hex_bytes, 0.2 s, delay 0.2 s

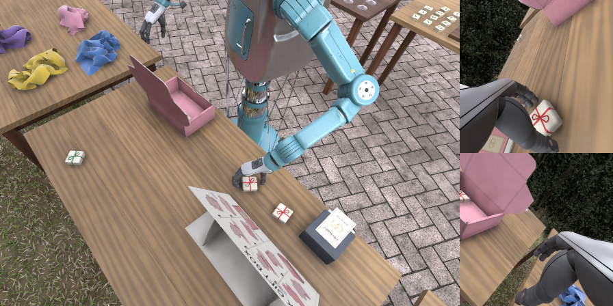R -306 729 1100, -10 99 -11, -66 -14 -74, 72, tips 15 3 124, 21 90 126, 4 91 125. L 111 865 446, 1 99 -14, 100 -1 3, 76, tips 15 -1 125, 21 -92 126, 4 -93 125. Base. Camera 1669, 4 83 55, 100 -4 0

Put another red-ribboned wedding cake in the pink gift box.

8008008008008008003ED8008008008008008008008008008008008008008008004927FF7CC8008018298007FF843800800800800
